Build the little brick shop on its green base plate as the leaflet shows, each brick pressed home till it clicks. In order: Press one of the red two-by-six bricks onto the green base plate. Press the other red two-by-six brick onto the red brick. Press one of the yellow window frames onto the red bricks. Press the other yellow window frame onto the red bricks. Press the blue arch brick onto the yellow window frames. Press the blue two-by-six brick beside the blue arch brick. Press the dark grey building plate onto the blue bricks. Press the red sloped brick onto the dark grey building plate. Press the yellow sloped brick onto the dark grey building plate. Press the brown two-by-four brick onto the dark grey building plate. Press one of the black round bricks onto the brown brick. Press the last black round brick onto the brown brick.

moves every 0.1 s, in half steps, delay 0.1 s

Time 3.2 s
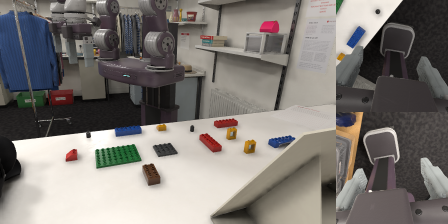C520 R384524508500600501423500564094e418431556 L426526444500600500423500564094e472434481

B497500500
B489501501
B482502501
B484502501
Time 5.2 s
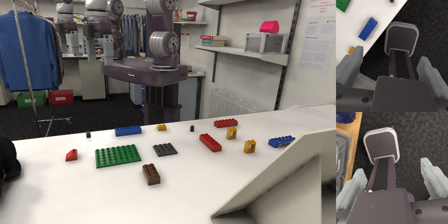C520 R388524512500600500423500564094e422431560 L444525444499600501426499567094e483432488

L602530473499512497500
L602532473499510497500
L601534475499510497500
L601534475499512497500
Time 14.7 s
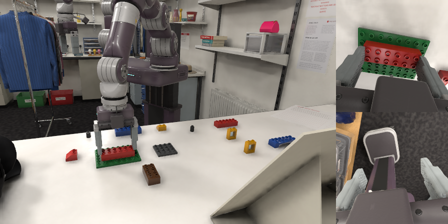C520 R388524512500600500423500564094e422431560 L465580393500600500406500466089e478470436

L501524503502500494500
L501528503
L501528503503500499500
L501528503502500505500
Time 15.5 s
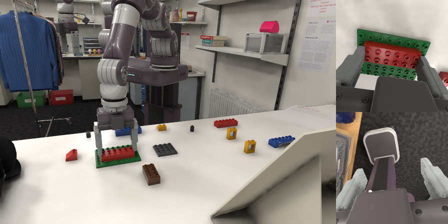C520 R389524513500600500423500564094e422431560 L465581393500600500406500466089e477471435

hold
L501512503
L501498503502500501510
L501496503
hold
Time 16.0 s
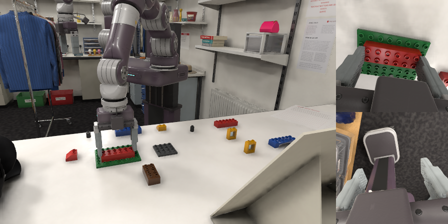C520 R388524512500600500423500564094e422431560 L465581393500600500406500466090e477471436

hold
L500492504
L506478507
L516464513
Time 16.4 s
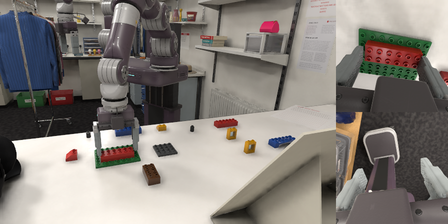C520 R389524512500600500423500564094e422431560 L465581393500600500406500466094e478470436

L540466529
L561476545
L577488556
L584494559
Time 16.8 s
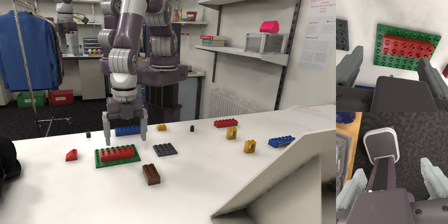C520 R388524512500600501423500564094e422431560 L473575398499600500406499466094e483462440

L585498561
L587498562
L586498564
L586498564
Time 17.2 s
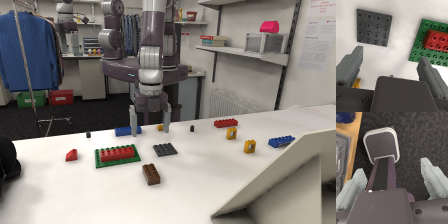C520 R389524512500600501423500564094e422431560 L490574411499600500406499466094e493456445

L586498564
L587498562
L587500562
L585500561
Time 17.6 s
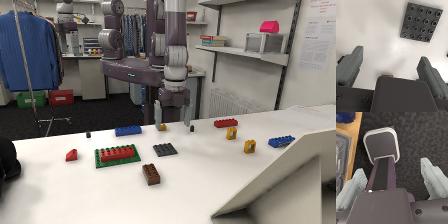C520 R389524512500600501423500564094e422431560 L509574424499600500406499466094e505452451

Re500502500 L586498564e560490523
L586498564
L586500564
L585500561
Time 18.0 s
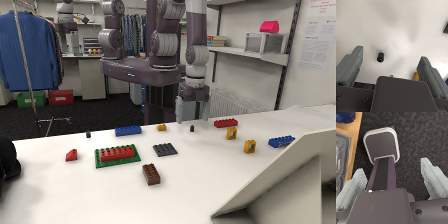C520 R389524512500600501423500564094e422431560 L527574438499600500406499466094e518450457

L585498561
L586498564
L584498563502500496500
L579500559
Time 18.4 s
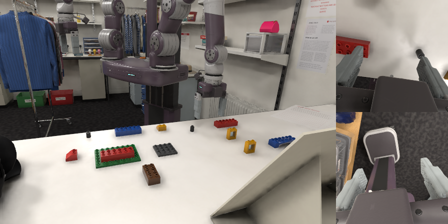C520 R389524512500600500423500564094e422431560 L545574451499600499406499466094e531450466

L568500550
L555498540
L539498527
L523500518
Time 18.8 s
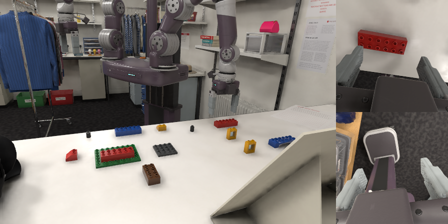C520 R389524512500600500423500564094e422431560 L559574461499600499406499466094e539451474

L511500509
L503498503
hold
hold
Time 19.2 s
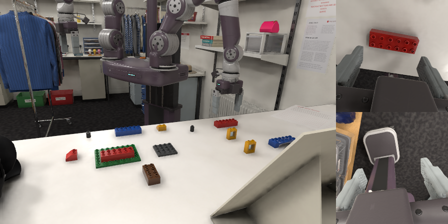C520 R389524512500600500423500564094e422431560 L562574464500600500406500466094e541451476

hold
hold
hold
L496500500
hold
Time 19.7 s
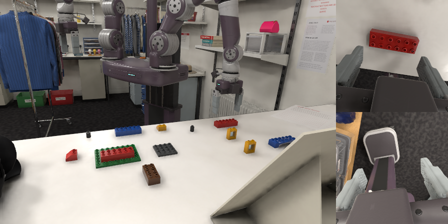C520 R389524512500600500423500564094e422431560 L562574464500600500406500466094e541451476

hold
hold
L501518492
L504538484
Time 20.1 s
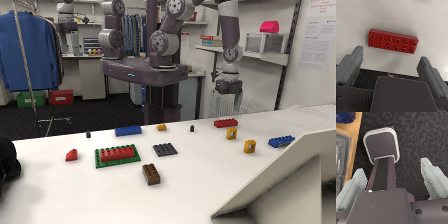C520 R389524512500600500423500564094e422431560 L562574463500600500406500466094e541451476

L503538488
L500526496
L498514499
L497506501
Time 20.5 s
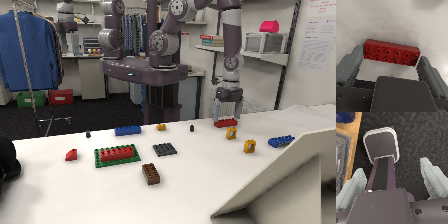C520 R389524512500600500423500564094e422431560 L563582461500600501406500466094e545457472

L497502503
L499500502500500500497
L499500502
L497502501
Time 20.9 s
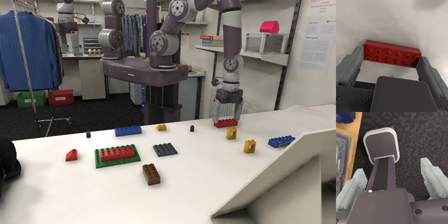C520 R389524512500600500423500564094e422431560 L563582461500600500406500466091e546458471

L497502501498500499487
hold
hold
hold
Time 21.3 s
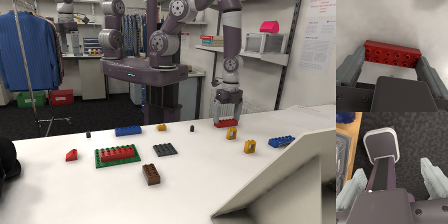C520 R389524512500600500423500564094e422431560 L563583461500600500406500466089e546459472

L493480497
L482462490
L460458477
L438466461
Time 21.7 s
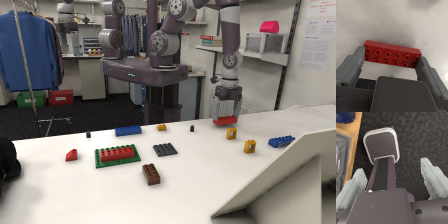C520 R389524512500600500423500564094e422431560 L561578460501600500406500466089e543456472

L424476449
L415486443
L412492442
L412492442
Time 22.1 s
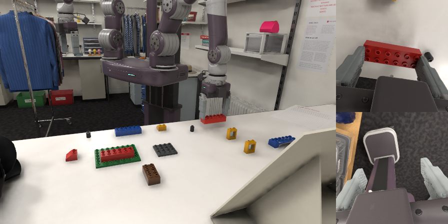C520 R389524512500600500423500564094e422431560 L545574448501600500406501466089e531451466

L411494443
L408494445
L409494443
L410494441498500504500
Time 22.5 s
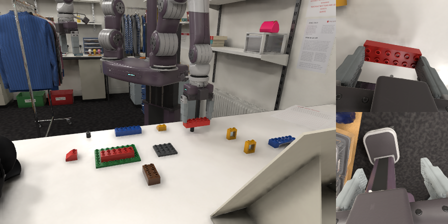C520 R389524512500600500423500564094e422431560 L526573436502600500406502466089e518450458

L410494441
L412496442
L411496443
L411496443
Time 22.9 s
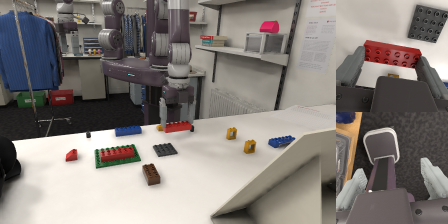C520 R389524512500600501423500564094e422431560 L508572423501600500406501466089e505451452

L411494443
L411494443
L412496442
L412496442
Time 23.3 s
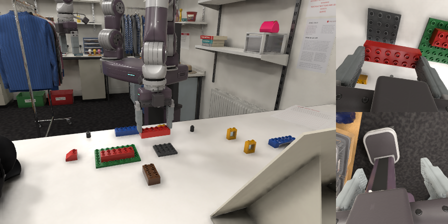C520 R389524512500600500423500564094e422431560 L489571410501600500406501466089e493454447

L413496444
L418498447
L430502454
L444506464
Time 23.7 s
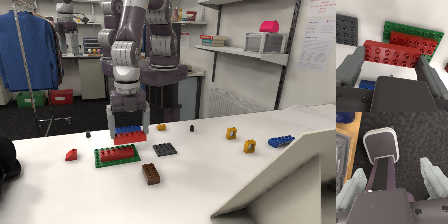C520 R388524512500600500423500564094e422431560 L472571398501600500406501466089e483460442

L464508478
L480510490
L493506497
hold
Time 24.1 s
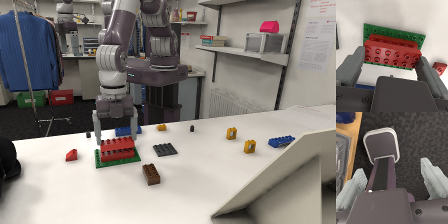C520 R388524512500600500423500564094e422431560 L465573393500600500406500466089e478465439

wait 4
L501498503
hold
hold
L501502503
L500508504
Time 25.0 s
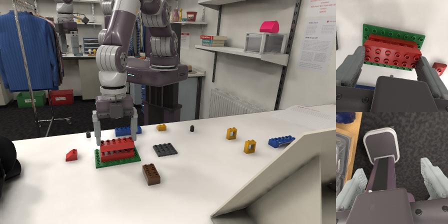C520 R389524512500600501423500564094e422431560 L465573393500600500406500466089e478465439

L498508504
L499504502
L501504503
L501504503
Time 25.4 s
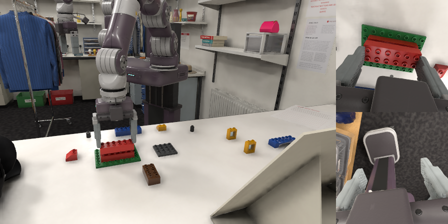C520 R388524512500600501423500564094e422431560 L465575393500600500406500466089e478466438

L501502503
L499502502
hold
hold
L500500500
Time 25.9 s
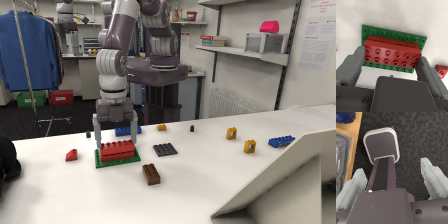C520 R389524512500600500423500564094e422431560 L465575393500600500406500466089e478467438

L500496500502502501500
L500498500
L501500503500500500500
L500502504
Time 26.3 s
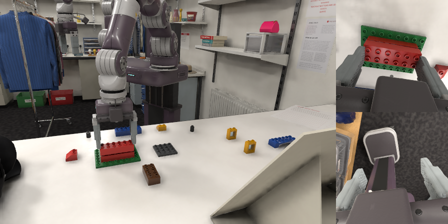C520 R388524511500600501423500564094e422431560 L465575393500600501406500466089e478467438

L500504504
hold
hold
L500500504
L500496504
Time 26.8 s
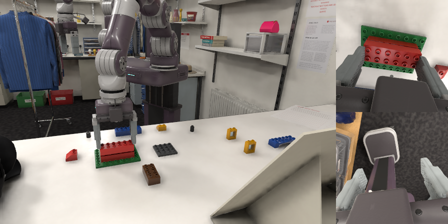C520 R388524512500600500423500564094e422431560 L465575393500600500406500466089e478467438

hold
L501498503
L501502503
L501504503
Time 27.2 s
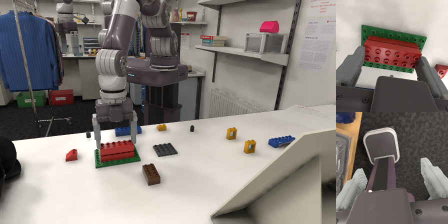C520 R388524512500600501423500564094e422431560 L465575393500600500406500466089e478467438

hold
hold
L501510503501500498500
L501518503502500496500
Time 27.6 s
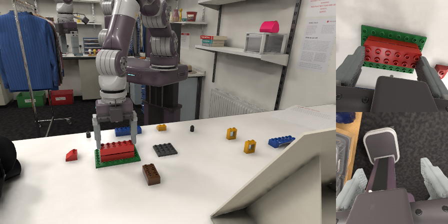C520 R388524512500600500423500564094e422431560 L465575393500600500406500466089e478467438

L501524503502500496500
L501530503502500496500
L501532503503500499500
L501530503501500503500
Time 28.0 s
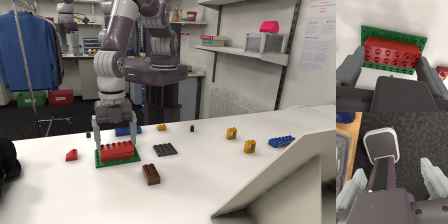C520 R389524513500600500423500564094e422431560 L465576393502600500406502466089e477468437

L501530503500500504500
L501530503501500503500
hold
hold
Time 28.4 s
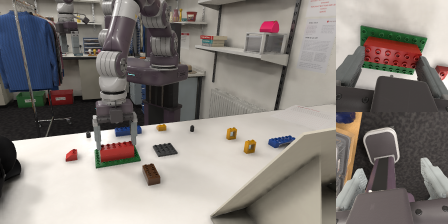C520 R388524513500600500423500564094e422431560 L465576393500600499406500466089e478468437

hold
L501514503502500501500
L501500503502500501510
L501496503
hold
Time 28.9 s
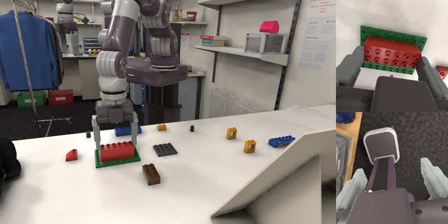C520 R388524512500600501423500564094e422431560 L465576393500600500406500466094e478468438

hold
L500494504
L507478505
L518464508
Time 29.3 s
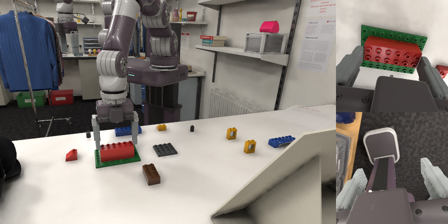C520 R388524512500600500423500564094e422431560 L465576393500600500406500466094e478467438

L544466518
L569478531501500498460
L590490539501498498460
L602498542500498500460
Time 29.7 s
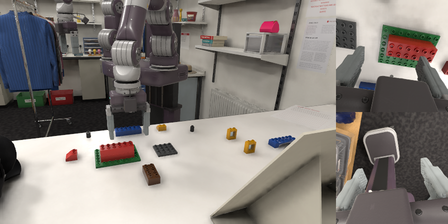C520 R388524512500600501423500564094e422431560 L473570397500600500406500466090e483460442

L605500544500500500485
L605500546
L606500546
L607500544
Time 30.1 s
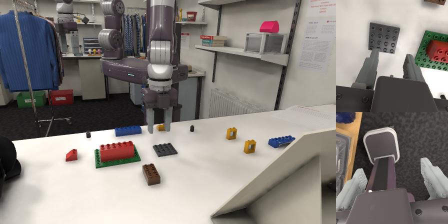C520 R389524512500600501423500564094e422431560 L498570407499600499406499466044e496455446

L607500544
L605500546
Re500502500 L605500546e564492513
L605500544
